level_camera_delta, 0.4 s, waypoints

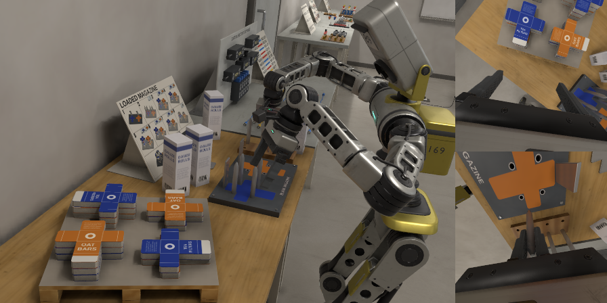R 216 618 1627, 8 96 25, -96 0 29, 15. L 126 505 1035, -37 93 -6, -17 0 99, 110. Base. Camera 771, 4 40 91, 100 -9 0

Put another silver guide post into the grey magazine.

R433505426500500501485 L500500500 B500500500
